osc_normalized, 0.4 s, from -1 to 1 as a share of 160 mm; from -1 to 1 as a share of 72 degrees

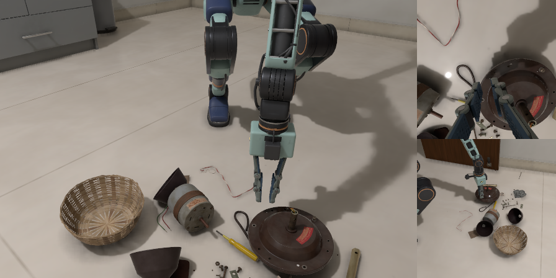R 548 -71 107, 4 0 -100, 21 98 1, 20. Camera 1139 -259 636, -85 7 -53, 8 100 0

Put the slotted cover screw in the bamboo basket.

[0.069, 0.243, 0.026, 0.007, 0.010, -0.215, 0.71]
